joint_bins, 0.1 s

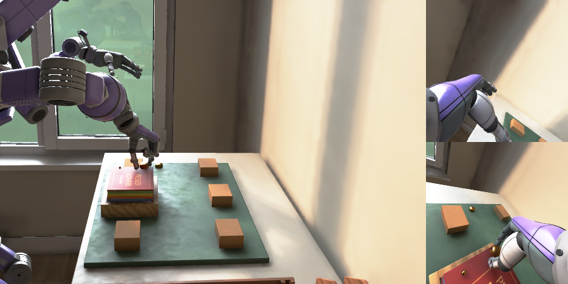R joints 145 51 -128 124 -122 44 -116, 497 -135 107, 0 -1 -100, 92 40 -1, 16, tips 16 25 125, 15 69 126, 6 44 74, -10 40 66. L joints 49 45 23 127 69 -79 73, 504 267 309, 39 -80 -45, -90 -44 0, 96, tips 15 12 123, 21 -106 124, 4 -106 125, -13 -107 122. Torso joints 377. Base. Camera 262 -1482 625, 30 90 -31, 95 -30 5

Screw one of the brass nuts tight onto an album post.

130 128 125 124 142 119 104 45 128 128 128 128 128 128 128 128 128 128 128 128 128 128 128 128 128 128 128 255 128 128 128 128 128 128 128 128 128 128 128 128 128 128 128 128
